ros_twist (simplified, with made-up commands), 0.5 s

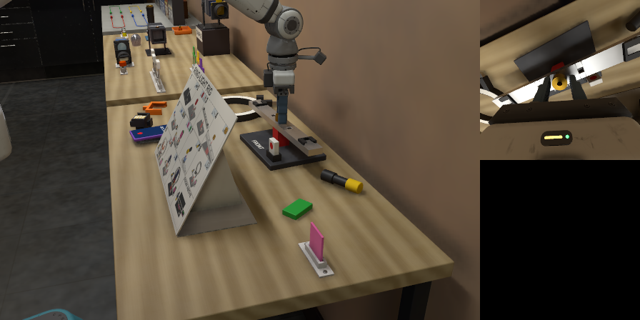R 773 -72 808, 0 0 -100, -50 -86 0, 38. Base. Camera 150 -961 1220, 44 78 -44, 87 -50 -2

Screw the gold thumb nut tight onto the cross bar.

twist: {linear: {x: -0.001, y: 0.000, z: 0.000}, angular: {x: 0.00, y: 0.01, z: 0.27}}
gripper: {position: 0.030}
cmd_vel: {linear: {x: 0.000, y: 0.000}, angular: {z: 0.000}}
